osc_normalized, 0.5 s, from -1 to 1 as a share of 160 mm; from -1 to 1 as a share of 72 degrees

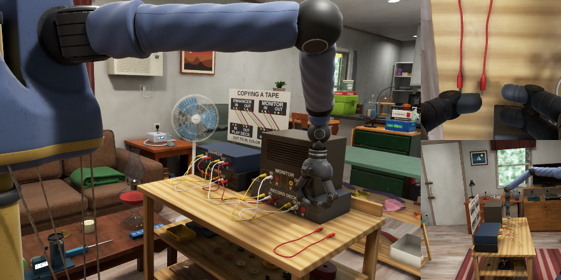R 694 -652 892, -1 -4 -100, 24 97 -4, 22, tips 0 -23 158, 15 22 160, -15 22 160. Base. Camera -413 -1041 1319, 77 61 -18, 62 -78 3

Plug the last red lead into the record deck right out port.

[-0.018, -0.080, -0.350, 0.006, -0.002, 0.000, 0.71, 0.000, 0.000, 0.000, 0.000, 0.000, 0.000, 0.000, 0.000, 0.000, 0.000, 0.000, 0.000]
